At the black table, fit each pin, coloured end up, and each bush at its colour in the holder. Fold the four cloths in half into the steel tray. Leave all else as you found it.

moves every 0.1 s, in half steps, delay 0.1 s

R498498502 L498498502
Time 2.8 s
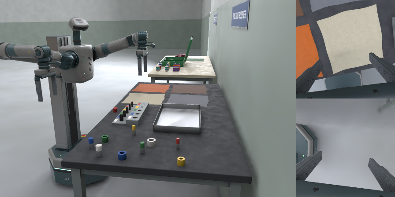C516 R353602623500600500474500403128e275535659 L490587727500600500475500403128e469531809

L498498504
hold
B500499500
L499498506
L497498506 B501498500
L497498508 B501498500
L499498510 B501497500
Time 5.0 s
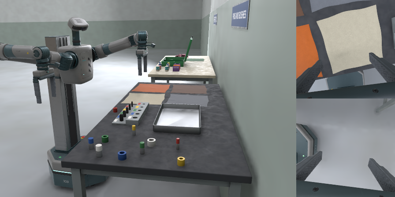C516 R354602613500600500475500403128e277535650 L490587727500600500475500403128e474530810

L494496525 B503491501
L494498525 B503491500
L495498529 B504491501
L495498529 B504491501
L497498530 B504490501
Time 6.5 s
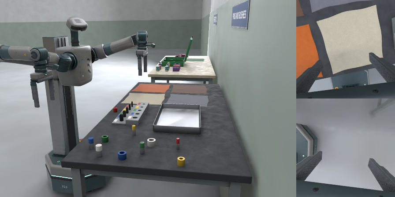C516 R358602595500600500476500403128e280535631 L490587727500600500475500403128e479529811

L493498537 B505487501
L494500539 B505486501
L492498541 B505486501
L492498539 B505486501
L492498541 B506486501
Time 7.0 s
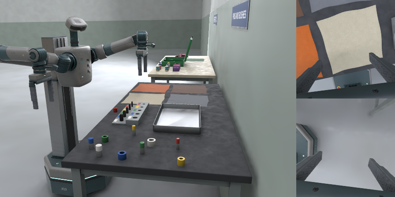C516 R360602588500600500476500403128e282535623 L490587726500600500475500403128e481530811

L494498541 B506486501
L494498541 B506486501
L494498543e499498534 B505485502
L492498543500502500500e498496538 B506485502
L492498543 B506484501
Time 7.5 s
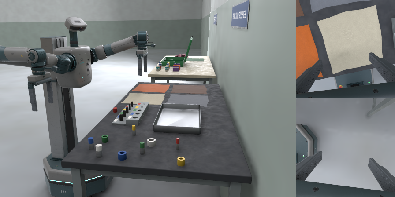C516 R362602580500600500477500403128e284535614 L490587727500600500475500403128e482530811

L492498543 B506484501
L492500545 B506484501
L490498545 B506485501
L492498545 B506485501
L492498545 B506484502
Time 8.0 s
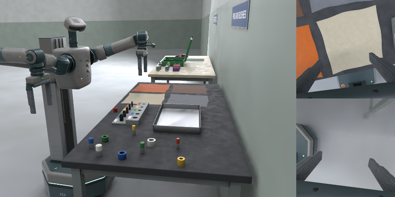C516 R364602571500600500477500403128e286535605 L490587726500600500475500403128e482529811

L492498545500502502500 B506483502
L492498545 B506483501
L490498545 B506484501
L490498547 B507484501
L493500549 B507484502
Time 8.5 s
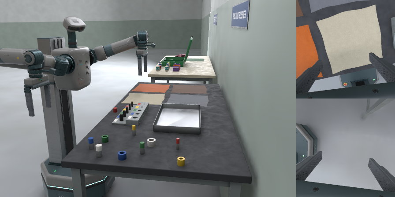C516 R366602561500600500478500403128e288535596 L490587726500600500474500403128e482530810

L492500547 B506483502
L492500547 B506483501
L490498547 B506483501
L490498547500502500500e488498541 B507483501
L493498549 B507483502
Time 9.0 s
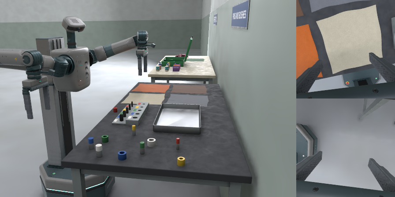C516 R368602552500600500478500402128e290535586 L490587726500600500475500403128e482531810

L492498547 B507483502
L492498547 B506484502
L490498547 B506483501
L491498549 B506483501
L490498547 B507483501
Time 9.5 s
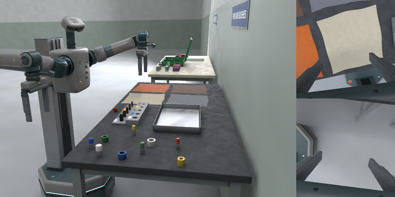C516 R371602542500600500479500402128e292535576 L490587727500600500475500403128e480532810

L492498547 B507483501
L493498549500502500500 B507483501
L493498549 B506483502
L490498547 B506484502
L490498547 B506484502
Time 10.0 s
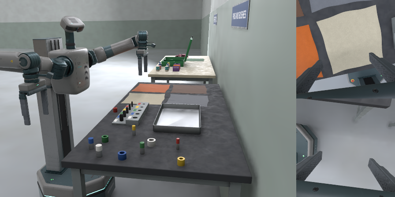C516 R374602533500600500479500402128e294535566 L490587727500600500474500403128e477533810

L490500547 B506483501
L492500547 B507483501
L492500545 B507483501
L492498545 B506484502
L492500547500502500500 B506484502
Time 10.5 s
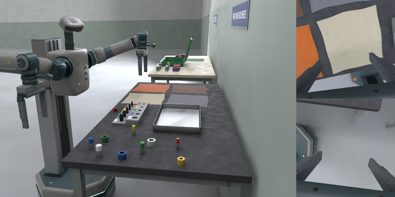C516 R376602523500600500480500402128e297535556 L490587727500600500475500403128e474535809

L490498547 B506484501
L492498547 B506484501
L492498543 B506484501
L490498545e473502535 B506484501
L492500543 B506484501
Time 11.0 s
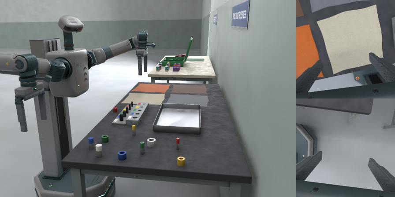C516 R378602514500600500480500402128e299535546 L490587727500600500474500403128e471537808

L492498543 B506485502
L492500543 B506485502
L492500545 B506485501
L492500543 B506485501
L492498541500502500500 B506486501
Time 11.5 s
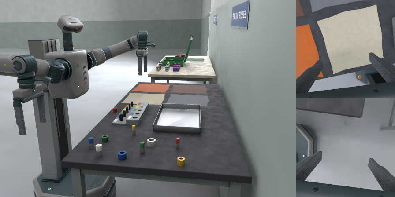C516 R381602506500600500481500402128e301535537 L490587727500600500475500403128e466538807

L492498541 B505486501
L494498541 B505486501
L492500541 B505486501
L494500539 B506486501
L493500537 B505486501
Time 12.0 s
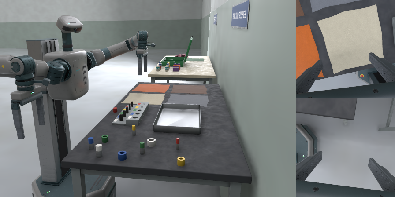C516 R383602498500600500481500402128e303535529 L490587728500600500474500403128e462540805

L493498537 B505487502
L491498537 B505487501
L491498537 B505487501
L493500535 B505488501
L493500533 B505488501
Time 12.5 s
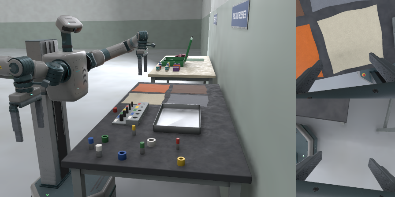C516 R385602491500600500482500402128e305535521 L490587728500600500475500403128e458542803

L493500535500502500500 B504488501
L495500533 B504488501
L493498533 B504489501
L495498531 B504489501
L495498531 B504490501
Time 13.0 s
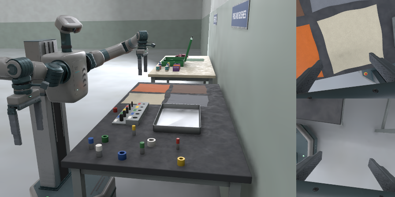C516 R387602484500600500482500402128e307535514 L490587728500600500474500403128e454544800

L493498531 B504490501
L495498529 B504490501
L495500527 B504490501
L495500527 B504491501
L495500527 B503491501
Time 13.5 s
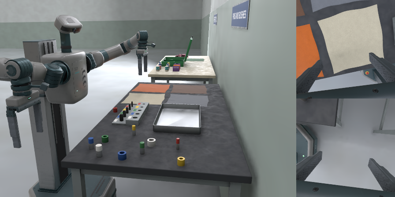C516 R389602479500600500482500402128e309535508 L490587728500600500475500403128e450546798

L495498527 B503491500
L494498525 B503492500
L494498521 B503492501
L496500520 B503493501
L496500520 B503493501
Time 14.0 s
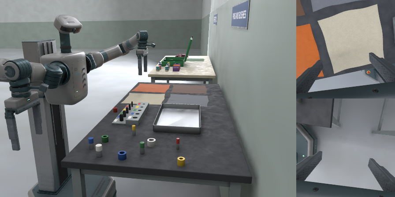C516 R390602474500600500483500402128e310535503 L490587728500600500475500403128e447548796

L496498520 B503493500
L496498520 B502493500
L496498517502502500500 B502494500
L496498517 B502495501
L496500517 B502495501
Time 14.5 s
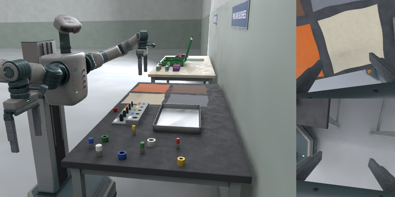C516 R391602470500600500483500401128e311535500 L490586728500600500474500403128e445549794

L497500514 B502495501
L495500515 B502496500
L497498512 B502496500
L497498512 B501496500
L497498510 B501497500
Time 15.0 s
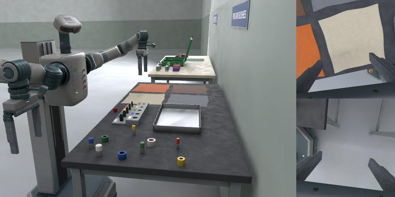C516 R392602468500600500483500401128e312535497 L490587729500600500474500403128e444549793

L497498508 B501498500
L497500508 B501498500
B501498501
L496500504 B501498500
hold
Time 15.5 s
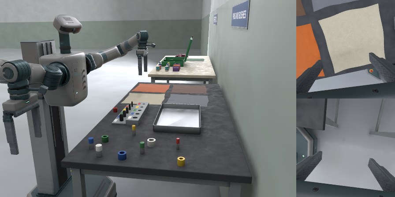C516 R392602467500600500483500401128e312535495 L490587729500600500474500403128e443550792

L498498504
hold
hold
hold
hold
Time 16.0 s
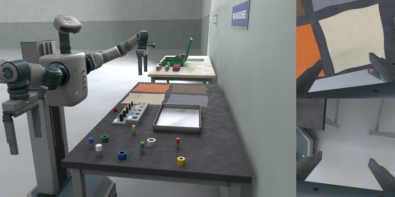C516 R392602467500600500483500401128e312535495 L490587729500600500474500403128e443550792

R511500507500500500496
R524500516500500500485
R547500528
R568500540500500500485
R591502551
R606502560500500500485
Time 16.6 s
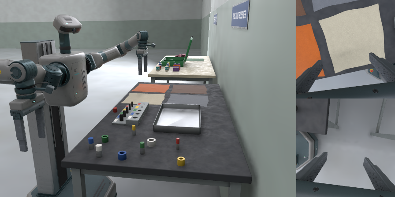C516 R398602470500600500483500401098e316535492 L490587729500600500474500403128e443550792

R617502565e602540434
R621502567500500498485
R621502569
R621504569500500498488
R621508569
